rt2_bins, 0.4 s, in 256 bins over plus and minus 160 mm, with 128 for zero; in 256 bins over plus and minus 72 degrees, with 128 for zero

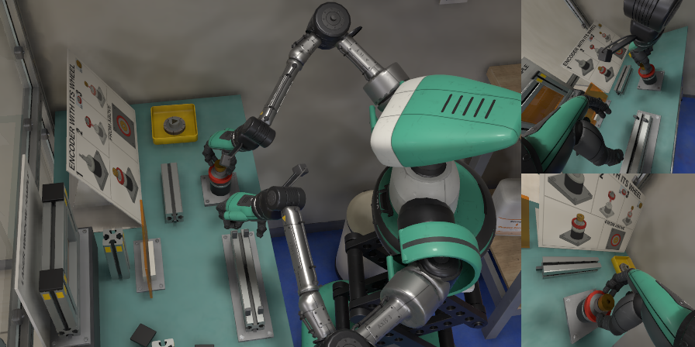R 508 -180 112, 0 -1 -100, 81 -59 1, 38, tips 15 20 124, 24 73 125, 6 73 125, -10 40 62, -21 39 56. L 440 65 203, 0 0 -100, -87 50 0, 68, tips 15 -5 125, 24 -88 126, 6 -88 126, -10 -40 66, -21 -39 60. Base. Camera 437 942 1502, -2 -62 -78, -100 -2 4

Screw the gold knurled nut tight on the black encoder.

0 128 128 128 128 128 208 152 128 128 128 128 128 128 128 128 128 128 128 130 128 128 129 128 128 128 128 128 128 75 128 128 128 128 128 128 128 128 128 128 128 128 128 128 128 128 128 128
